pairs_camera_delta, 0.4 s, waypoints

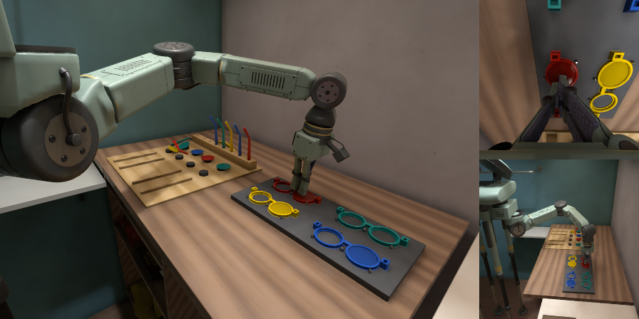R 154 68 636, -13 87 48, -76 22 -61, 0. Base. Camera 1135, 3 -93 -37

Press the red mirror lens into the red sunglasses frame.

position x=-2 y=+17 z=+8 rotation rx=+0.8 ry=-0.4 rz=+1.1 grip=+1 | base forward=+0 left=+0 turn_left=+0.0
